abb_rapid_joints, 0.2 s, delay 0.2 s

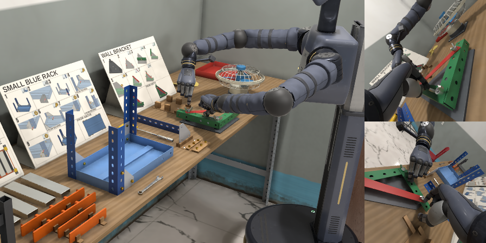R joints 82 23 -87 72 112 -60 -52, 577 -1 884, 0 4 -100, -3 100 4, 20, tips 15 22 125, 15 71 125, 6 43 74, -10 40 66, -21 39 60. L joints 77 56 -105 113 118 -5 -59, 494 74 856, 33 -40 -86, -23 85 -48, 0, tips 8 -52 119, 18 -43 122, 6 -46 62, -10 -44 54, -22 -43 50. Torso joints 635. Base. Camera 464 2002 1638, 6 -92 -39, -99 -9 5
T_ROB_R: MoveAbsJ [81.6,22.5,-87.0,71.7,112.4,-60.0,-51.5], vmax, fine, tool0;
T_ROB_R: g_MoveTo 19.6;
T_ROB_R: Set_thumb [14.8,22.3,124.7];
T_ROB_R: Set_index [15.4,70.7,125.5];
T_ROB_R: Set_middle [6.1,43.2,74.4];
T_ROB_R: Set_ring [-10.0,40.1,66.1];
T_ROB_R: Set_little [-21.5,38.7,59.6];
T_ROB_L: MoveAbsJ [77.2,56.3,-104.5,112.9,118.3,-4.9,-58.5], vmax, fine, tool0;
T_ROB_L: g_MoveTo 0.0;
T_ROB_L: Set_thumb [7.8,-51.6,119.3];
T_ROB_L: Set_index [18.1,-42.9,121.9];
T_ROB_L: Set_middle [6.3,-45.9,61.7];
T_ROB_L: Set_ring [-10.3,-43.8,54.4];
T_ROB_L: Set_little [-22.4,-42.8,49.5];
Set_torso [635.5];
Set_base [0.0,0.0,0.0];

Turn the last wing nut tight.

T_ROB_R: MoveAbsJ [80.4,23.0,-88.1,72.9,111.9,-58.2,-51.5], vmax, fine, tool0;
T_ROB_R: g_MoveTo 19.8;
T_ROB_R: Set_thumb [15.0,22.1,124.7];
T_ROB_R: Set_index [15.3,71.0,125.5];
T_ROB_R: Set_middle [6.1,43.2,74.7];
T_ROB_R: Set_ring [-10.0,40.2,66.7];
T_ROB_R: Set_little [-21.5,39.2,59.3];
T_ROB_L: MoveAbsJ [76.2,56.0,-104.4,112.0,118.2,-5.2,-59.1], vmax, fine, tool0;
T_ROB_L: Set_thumb [13.1,-41.0,124.0];
T_ROB_L: Set_index [19.6,-47.6,123.5];
T_ROB_L: Set_middle [6.3,-44.3,65.7];
T_ROB_L: Set_ring [-10.2,-42.4,57.6];
T_ROB_L: Set_little [-21.2,-40.8,53.3];
Set_torso [634.5];
